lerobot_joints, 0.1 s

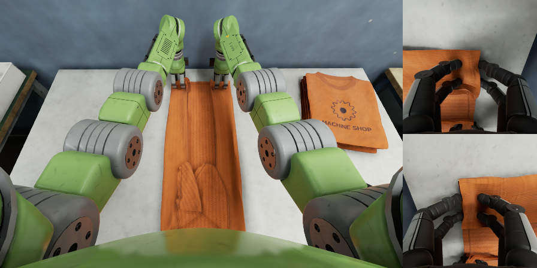R joints -10 62 5 20 147 106 -23, 692 -85 17, 0 0 -100, -100 -1 0, 25, tips 19 -21 147, 18 20 146, -18 20 146, -18 -21 146. L joints -9 62 5 21 146 106 -24, 695 100 18, 0 0 -100, 100 1 0, 27, tips 18 22 147, 18 -21 146, -18 -21 146, -18 22 146. Torso joints 646. Base. Head 0 63. Camera 97 0 673, 45 0 -89, 0 -100 0
{"right_j1.pos": -10.4, "right_j2.pos": 61.6, "right_j3.pos": 5.4, "right_j4.pos": 20.5, "right_j5.pos": 146.6, "right_j6.pos": 105.7, "right_j7.pos": -23.4, "right_grip.pos": 20, "right_thumb_x.pos": 18.8, "right_thumb_y.pos": -20.8, "right_thumb_z.pos": 146.7, "right_index_x.pos": 18.4, "right_index_y.pos": 20.2, "right_index_z.pos": 145.6, "right_middle_x.pos": -18.4, "right_middle_y.pos": 19.9, "right_middle_z.pos": 145.8, "right_ring_x.pos": -18.4, "right_ring_y.pos": -21.0, "right_ring_z.pos": 146.4, "left_j1.pos": -9.1, "left_j2.pos": 61.6, "left_j3.pos": 5.2, "left_j4.pos": 21.0, "left_j5.pos": 146.3, "left_j6.pos": 106.1, "left_j7.pos": -24.1, "left_grip.pos": 21, "left_thumb_x.pos": 18.0, "left_thumb_y.pos": 22.4, "left_thumb_z.pos": 146.5, "left_index_x.pos": 18.4, "left_index_y.pos": -20.7, "left_index_z.pos": 145.7, "left_middle_x.pos": -18.4, "left_middle_y.pos": -21.3, "left_middle_z.pos": 145.7, "left_ring_x.pos": -18.4, "left_ring_y.pos": 21.8, "left_ring_z.pos": 146.3, "t1.pos": 646.4, "forward.pos": 0.0, "left.pos": 0.0, "turn_left.pos": 0.0, "pan.pos": 0.0, "tilt.pos": 63.1}

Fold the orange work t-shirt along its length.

{"right_j1.pos": -10.4, "right_j2.pos": 59.5, "right_j3.pos": 7.2, "right_j4.pos": 21.3, "right_j5.pos": 146.1, "right_j6.pos": 106.6, "right_j7.pos": -23.8, "right_grip.pos": 16, "right_thumb_x.pos": 18.8, "right_thumb_y.pos": -17.9, "right_thumb_z.pos": 145.7, "right_index_x.pos": 18.4, "right_index_y.pos": 17.2, "right_index_z.pos": 145.6, "right_middle_x.pos": -18.4, "right_middle_y.pos": 15.9, "right_middle_z.pos": 145.9, "right_ring_x.pos": -18.4, "right_ring_y.pos": -16.0, "right_ring_z.pos": 145.4, "left_j1.pos": -9.1, "left_j2.pos": 58.8, "left_j3.pos": 7.7, "left_j4.pos": 22.2, "left_j5.pos": 145.6, "left_j6.pos": 107.5, "left_j7.pos": -24.8, "left_grip.pos": 16, "left_thumb_x.pos": 18.0, "left_thumb_y.pos": 17.4, "left_thumb_z.pos": 146.5, "left_index_x.pos": 18.4, "left_index_y.pos": -17.7, "left_index_z.pos": 146.7, "left_middle_x.pos": -18.4, "left_middle_y.pos": -18.9, "left_middle_z.pos": 146.5, "left_ring_x.pos": -18.4, "left_ring_y.pos": 18.3, "left_ring_z.pos": 146.8, "t1.pos": 646.1, "forward.pos": 0.0, "left.pos": 0.1, "turn_left.pos": 0.0, "pan.pos": 0.0, "tilt.pos": 63.0}
